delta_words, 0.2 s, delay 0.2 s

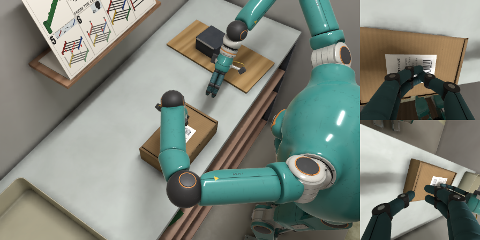R 120 1020 835, -33 84 -43, -20 -51 -84, 19, tips 0 -19 145, 12 17 146, -12 17 146. L 4 1085 706, 10 97 20, 57 -23 79, 0, tips 0 4 142, 12 -2 145, -12 -2 145. Base. Camera 1195, 0 82 57, 100 0 0

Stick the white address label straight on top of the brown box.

R down 2 tipaway 0 open 1t500501500i500501500m500500500 L right 20 down 2 away 28 tipnear 2 tipleft 1t500504502i500497502m500497502 B500500500
